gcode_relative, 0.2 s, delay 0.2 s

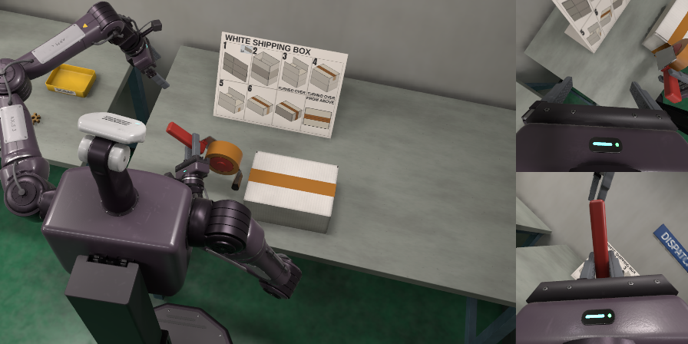R 469 -45 229, 96 18 20, -4 -64 77, 22. L 631 81 330, 20 -41 -89, -90 -44 0, 110. Base. Camera -526 -355 1639, 54 6 -84, 15 -99 3

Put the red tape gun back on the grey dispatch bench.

T1 G91 G1 X-0.5 Y-18.4 Z0.1 A-0.2 B0.0 C-2.2 S0.1
M100 (base) -1.8 1.7 2.0
